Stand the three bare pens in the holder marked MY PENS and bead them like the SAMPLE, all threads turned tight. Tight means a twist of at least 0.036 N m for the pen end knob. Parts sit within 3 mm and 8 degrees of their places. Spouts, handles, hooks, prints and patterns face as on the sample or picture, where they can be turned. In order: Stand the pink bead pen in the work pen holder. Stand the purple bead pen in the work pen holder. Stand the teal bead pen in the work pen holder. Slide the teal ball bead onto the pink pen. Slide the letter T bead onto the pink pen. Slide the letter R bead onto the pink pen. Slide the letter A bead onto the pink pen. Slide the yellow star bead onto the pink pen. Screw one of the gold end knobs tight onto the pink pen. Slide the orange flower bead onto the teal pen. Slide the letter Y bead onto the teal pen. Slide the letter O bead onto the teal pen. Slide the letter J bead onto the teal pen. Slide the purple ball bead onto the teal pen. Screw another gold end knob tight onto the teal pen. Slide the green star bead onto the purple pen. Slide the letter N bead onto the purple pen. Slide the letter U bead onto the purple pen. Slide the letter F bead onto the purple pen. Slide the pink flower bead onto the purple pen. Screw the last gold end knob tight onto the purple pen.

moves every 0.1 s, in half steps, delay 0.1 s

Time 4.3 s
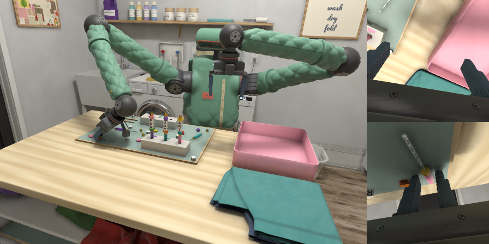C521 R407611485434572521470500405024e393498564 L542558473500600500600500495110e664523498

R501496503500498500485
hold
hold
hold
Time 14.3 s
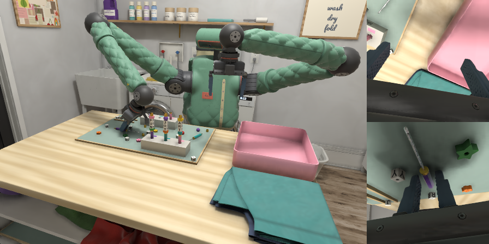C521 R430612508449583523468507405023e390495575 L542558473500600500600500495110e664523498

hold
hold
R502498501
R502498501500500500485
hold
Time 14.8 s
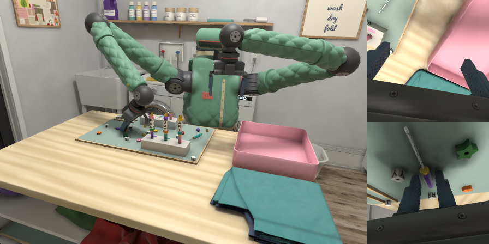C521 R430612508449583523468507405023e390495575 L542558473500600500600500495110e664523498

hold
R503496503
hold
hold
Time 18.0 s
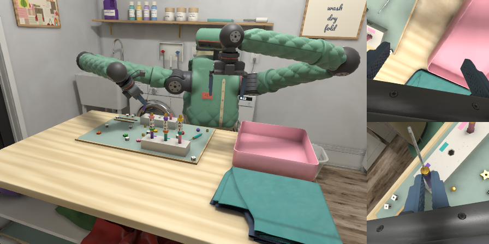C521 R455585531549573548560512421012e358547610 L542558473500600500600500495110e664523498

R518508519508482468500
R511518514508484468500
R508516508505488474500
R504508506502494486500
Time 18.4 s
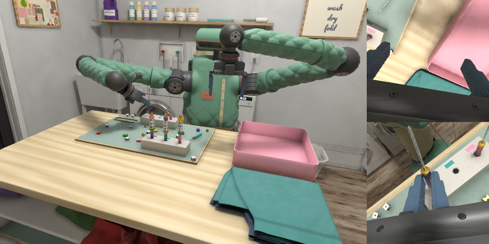C521 R457588533558558557570501428012e358551608 L542558473500600500600500495110e664523498

R503500503
hold
hold
hold
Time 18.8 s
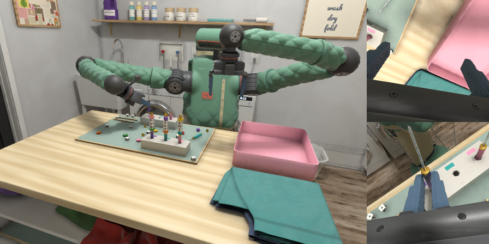C521 R458588533558557558570500429012e358551608 L542558473500600500600500495110e664523498

hold
R503496503
hold
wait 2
R501510503499500497500
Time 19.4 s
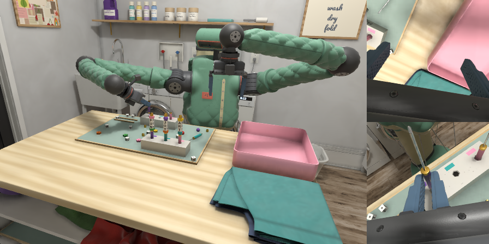C521 R458588534558557558570500429012e358551608 L542558473500600500600500495110e664523498

R501524503498500495500
R501528503497500497500
R501524503
R503524503
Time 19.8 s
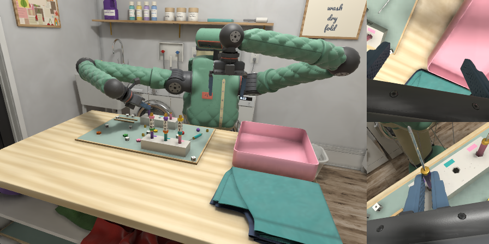C521 R458594534559557557570497429012e357554609 L542558473500600500600500495110e664523498

R503526503
R501524503
R501520503
R501512503
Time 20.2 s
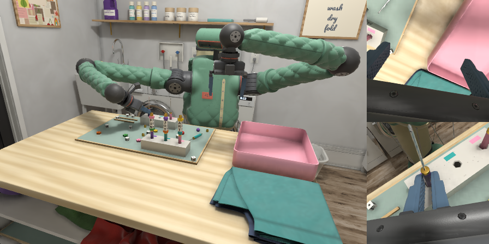C521 R458599534559557557570497429012e357555608 L542558473500600500600500495110e664523498

hold
hold
R501498503500500500511 L501498503500500500460
L501498503500500500460
L501498503500500500460
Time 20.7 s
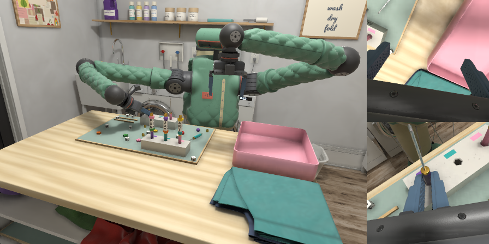C521 R458600534560556557570497429021e357555608 L542558473500600500600500495109e664523498

L504496502500500500460
L504496502499500502460
L503496503499500502466
hold
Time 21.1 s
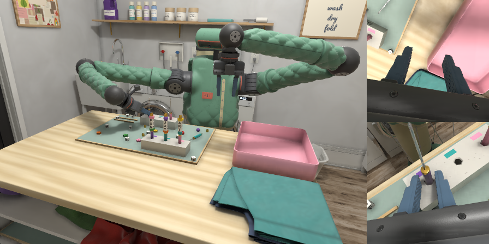C521 R458600534560556557570497429023e357555608 L542558473500600500600500495027e664523498

hold
R502494501 L499502502501502498500
R497478497497500503500 L488526512506510496500
R488458492496500505500 L474554524513520495500
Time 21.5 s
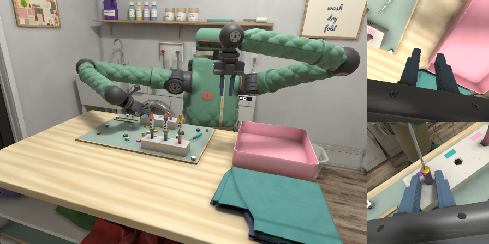C521 R458599534560557557570497429023e357555608 L542559473501600501600499494024e663524497

R474436490492500508500 L462574531518526495500e449544462
R458420490489500510500 L459580534518530493500e441546461
R444420493487500514500 L457584538520532494500e435554458
R433434492486500518500 L457584538520532494500e433558459
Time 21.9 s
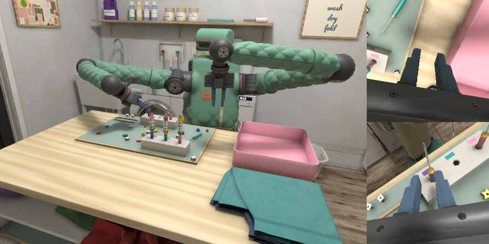C521 R451586531556564553571497429023e357556612 L533574479507599512597497474024e653533490

R424448488481500522500 L458584536521532492500e428558461
R417454485476500524500 L458586536521532492500e424558464
R409456483476500524500 L458584536520532494500
R406456484479500521500 L459580534518530493500
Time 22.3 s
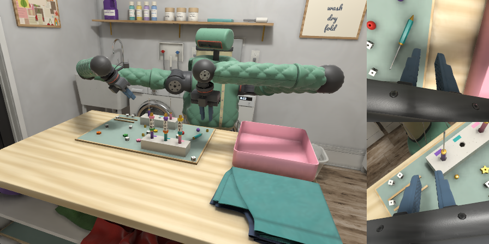C521 R434576528545578542571497429023e356562616 L524592486516596525588497453024e640544483

R431468489486500516500 L472554525513520495500
R457480494493498510500 L487530514508512497500
R476486496495498506500 L496512509
R479486497495500506500 L497510507502504501500e477502497
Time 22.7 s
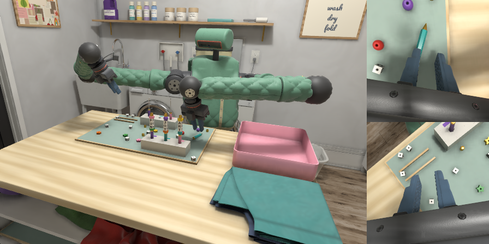C521 R421571526537586536571498430023e356563617 L519603491523592530581499441024e633551481

R477488498495500506500 L494510508503506499500e475494498
R477488498496500505500e501484503 L493512506503506499500e477492498
R477488497496500505500e502470505 L495512506503506499500e477494498
R477484497495500506500e504462511 L495512506504504500500e479496497
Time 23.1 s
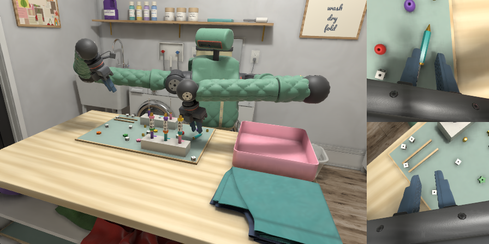C521 R416569525535588532571498430023e356563618 L517606492525592531579499438024e630548481

R465480495494500508500e504458515 L497508507503504499500e479498497
R450476493491500511500e504452520 Le486502498
R438470492488500512500e507446523
R428466490485500513500e511432529
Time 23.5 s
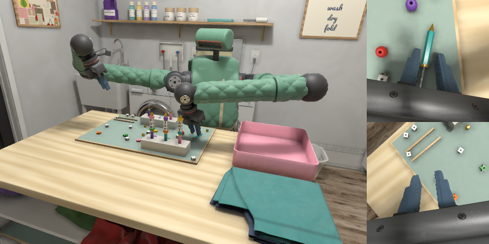C521 R407565523529592528571499430023e356556622 L516608492526591532577500437024e628547481

R413462485484500517500e519402541
R400454484482500520500e531370549
R397452485481500522500e542360549
R396452482479500521500e550360540
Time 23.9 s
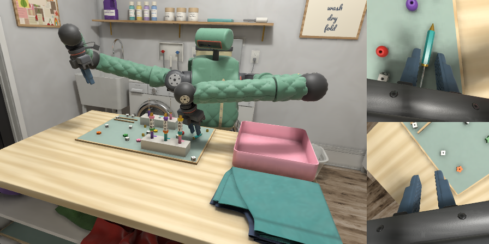C521 R388558519518597517571499430023e362534632 L516608492526591532577500437024e628547481

R395452480479500521500e553370528
R402454480480500520500e536416512
R411458482483500519500e517464497
R440472487487500514500e501494487
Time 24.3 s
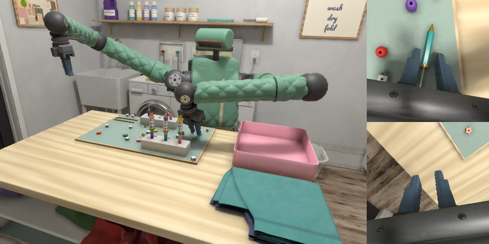C521 R367549516505600504571499429023e370516638 L517607492526591532577500437024e628547481

R470484493
hold
hold
hold
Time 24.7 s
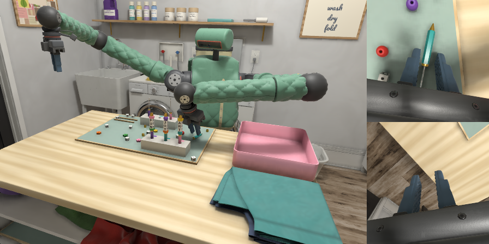C521 R361546514500600500571500429023e370516639 L516608492526591532577500437024e628547481

R504496502
hold
L503494503
R504496502
hold
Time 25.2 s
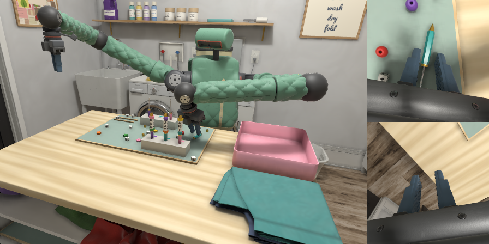C521 R361546514500600500571500429023e370516638 L517607493526591532577500437024e629547481

hold
hold
L503510499
L502522496
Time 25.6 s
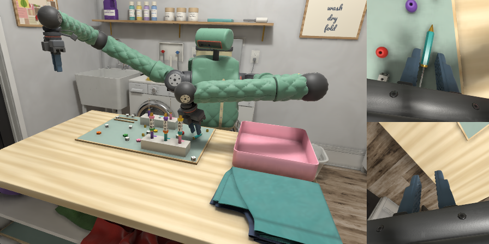C521 R361546514500600500571500429023e370516638 L517608492526591532577500437024e629547481

L502528496500498500500
L502524501
L503514503
hold
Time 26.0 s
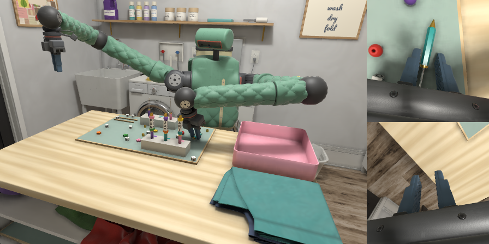C521 R361546514500600500571500429023e370516638 L517613492526591532578500437024e628551480

hold
L502498501500500500485
hold
hold
hold
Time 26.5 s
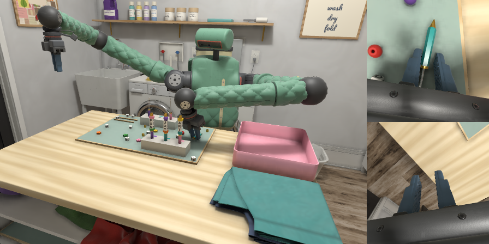C521 R361546514500600500571500429023e370516638 L517613492526591532578500437012e628551480

hold
hold
L502490501499500502500
L502474501497500503500
L500450500492502508500e504470506
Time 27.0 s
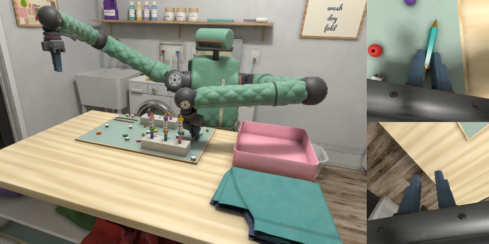C521 R361546514500600500571500429023e370516638 L517611492525591532578500437012e629550480

L498424499485502515500e515456511
L496402498479502521500e524448515
L497390497476502524500e527446519
L496382498474504524500e526444520
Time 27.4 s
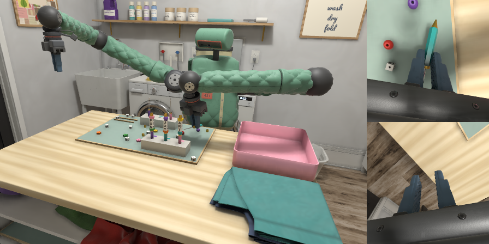C521 R361546514500600500571500429023e370516639 L516593491513597519577502436012e635538484

L492384499473504525500e528448521
L487390505473504525500e521450521
L479396513473504527500e515454520
L469410526473504527500e503458517
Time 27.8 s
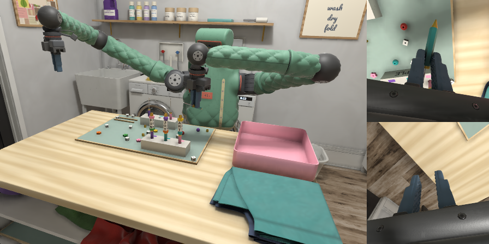C521 R361546514500600500571500429023e370516638 L513571491496600500574503433012e641527489

L460422537472504529500
L449440550472504529500
L440456561470504528500
L431472572470502528500
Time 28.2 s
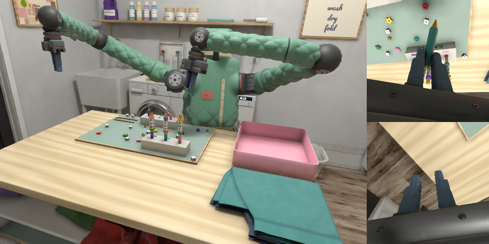C521 R361546514500600500571500429023e370516638 L502558501476595480572503431012e639519492

L426486578473502527500
L426496578474504528500e437472503
L429508576473506527500
L438520564472504529500
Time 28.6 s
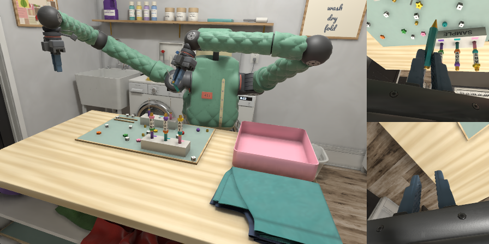C521 R361546514500600500571500429023e370516638 L487558516458583463570503428012e628511493

L447532555472504529500
L455550548473504527500
L462570542471504526500
L468586532473504527500
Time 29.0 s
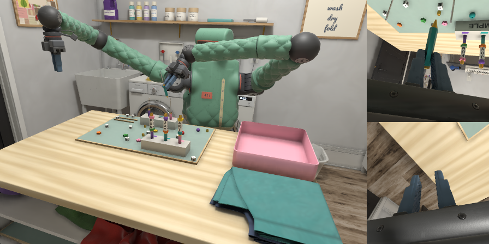C521 R361546514500600500571500429023e370515638 L476568526443564449568502426012e615512492

L480594520473504527500
L491586509477504523500
L498566505481502518500
L501538503489500510500
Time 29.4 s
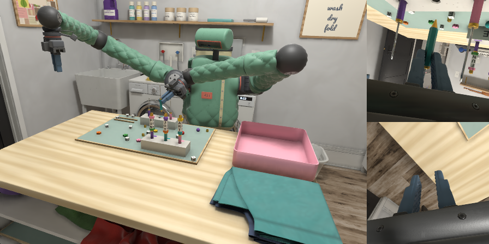C521 R361546514500600500571500429023e370515638 L473585528432545442566500424012e605525486

L503516503496500505500
hold
hold
hold
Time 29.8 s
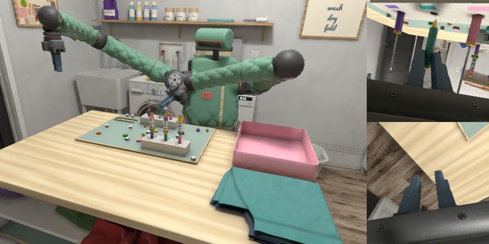C521 R361546514500600500571500429023e370515638 L473588529432543441566500424012e604527486

L495510502
L490520502
L492526503
L498524504
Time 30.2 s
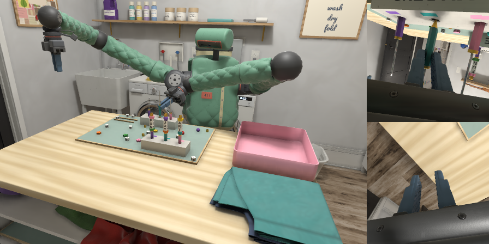C521 R361546514500600500571500429023e370515638 L472592529432543441566500424012e601530485

L503524503
L504526502
L504526502
L503520503
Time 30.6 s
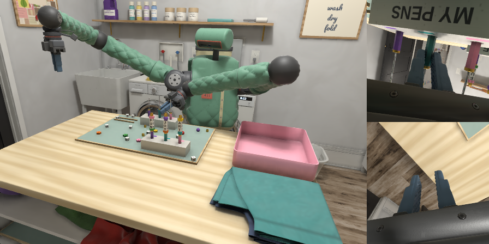C521 R361546514500600500571500429023e370515638 L472597529432543441566500424012e599534484

L503512503
hold
hold
L501500503501500498518
hold
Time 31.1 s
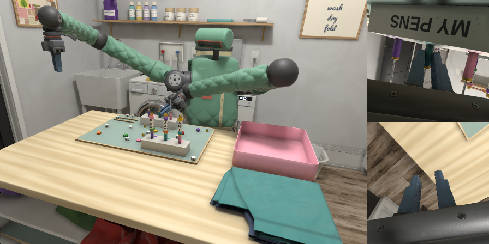C521 R361546514500600500571500429023e370515638 L472599529431542441566500425012e599535483

hold
L502496501
L506488505
L513476510
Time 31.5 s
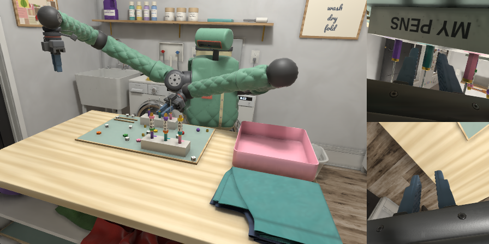C521 R361546514500600500571500429023e370515638 L472599529432543441566500425030e599534484

L513456510506496496500
L510436507515492491500
L505414502521490487500
L505400502524488485500
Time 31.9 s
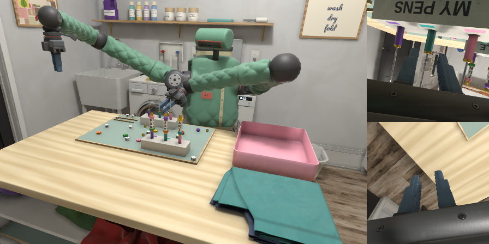C521 R361546514500600500571500429023e370515638 L474589530436549442568502427030e603525486

L506400496526486481500
L508408488529486480500
L508430477531486479500
L509458465530486481500
